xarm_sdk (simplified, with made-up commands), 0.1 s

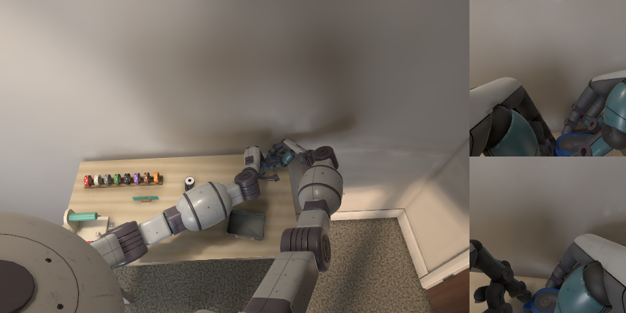R 849 -153 21, -26 67 -70, 93 36 0, 22, tips 21 29 153, 22 87 155, 9 55 84. L 825 -115 33, 49 -22 -84, -81 -49 -34, 0, tips 30 -55 100, 26 -61 154, 9 -55 93. Base. Camera 45 -230 1171, 56 17 -82, 27 -96 -1
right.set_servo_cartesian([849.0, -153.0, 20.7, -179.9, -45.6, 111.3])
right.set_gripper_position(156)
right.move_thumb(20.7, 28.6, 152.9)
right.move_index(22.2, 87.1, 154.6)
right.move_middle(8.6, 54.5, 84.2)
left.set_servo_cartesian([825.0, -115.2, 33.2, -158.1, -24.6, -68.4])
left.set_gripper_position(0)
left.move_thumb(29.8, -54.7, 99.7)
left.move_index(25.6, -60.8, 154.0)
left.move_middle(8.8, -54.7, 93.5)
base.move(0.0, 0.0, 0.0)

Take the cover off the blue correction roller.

right.set_gripper_position(52)
right.move_thumb(24.8, 64.8, 141.0)
right.move_index(28.4, 51.6, 142.5)
right.move_middle(8.6, 54.5, 80.8)
left.set_servo_cartesian([825.0, -115.2, 33.1, -158.1, -24.6, -68.4])
left.move_thumb(29.9, -54.9, 100.1)
left.move_index(25.8, -59.2, 153.3)
left.move_middle(8.8, -54.6, 93.4)
base.move(-0.1, 0.0, 0.0)
